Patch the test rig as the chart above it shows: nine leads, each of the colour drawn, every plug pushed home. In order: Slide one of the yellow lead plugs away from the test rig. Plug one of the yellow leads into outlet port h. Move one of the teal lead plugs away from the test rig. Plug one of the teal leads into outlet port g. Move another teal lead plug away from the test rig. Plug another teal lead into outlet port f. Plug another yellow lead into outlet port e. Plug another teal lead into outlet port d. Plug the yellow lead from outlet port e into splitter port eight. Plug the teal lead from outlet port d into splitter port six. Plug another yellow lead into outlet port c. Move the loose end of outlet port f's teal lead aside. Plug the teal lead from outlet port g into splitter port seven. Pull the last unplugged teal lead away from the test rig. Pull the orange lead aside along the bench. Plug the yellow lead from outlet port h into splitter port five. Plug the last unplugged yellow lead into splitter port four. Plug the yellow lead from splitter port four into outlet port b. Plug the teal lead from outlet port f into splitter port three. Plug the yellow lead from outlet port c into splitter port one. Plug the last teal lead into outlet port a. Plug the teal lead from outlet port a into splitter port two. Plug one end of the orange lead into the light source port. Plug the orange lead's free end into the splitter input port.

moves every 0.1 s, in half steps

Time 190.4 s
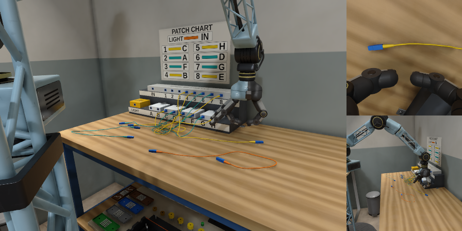C517 R568572449500600500405500530017t500479658i530622659m500519660r470625657e513428381

R498506500
hold
hold
R500480500
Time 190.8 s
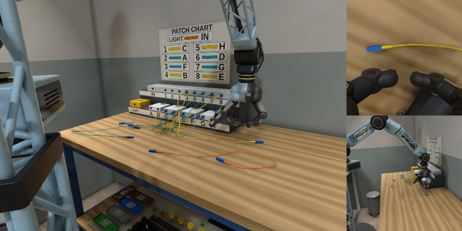C517 R568573449500600500405500530017t500479658i530622659m500519660r470625657e514428381

R500456498
R502428499500508500500
R503418495500518500500
R508434492498538500500
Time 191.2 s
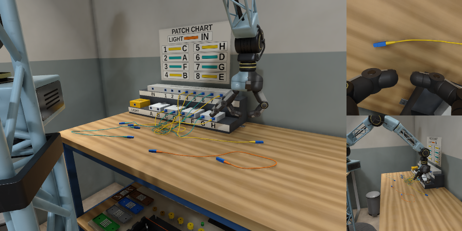C517 R569561448500600501406500535017t500479658i530622659m500519660r470625657e510420379

R512462486498558501500
R516486483500576502500e487488509
R519496480500586500500e491494512
R520500478500590500500e489496520
